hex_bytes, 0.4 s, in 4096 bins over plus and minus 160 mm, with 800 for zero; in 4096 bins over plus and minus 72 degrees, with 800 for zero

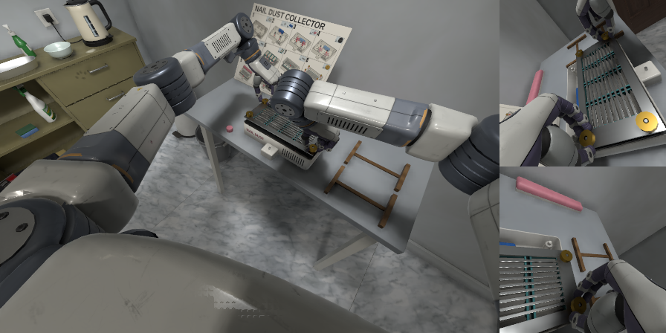R 186 425 375, 1 100 0, 98 -1 17, 18, tips 15 30 125, 24 62 126, 6 64 125, -10 41 62, -21 40 56. L 56 425 602, 1 100 0, -91 1 41, 19, tips 15 -29 124, 24 -63 126, 7 -63 124, -10 -42 59, -21 -41 54. Base. Head 23 54. Camera 517, 0 81 58, 100 0 0

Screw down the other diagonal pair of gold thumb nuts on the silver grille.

800800800800800800D8E8008008008038008008008117FC8017F980D8027F980C8027FC804800800800FB08187D37F57FC80F7F77FD80E7FA8027F27E37FC7FA7F1800800800800800
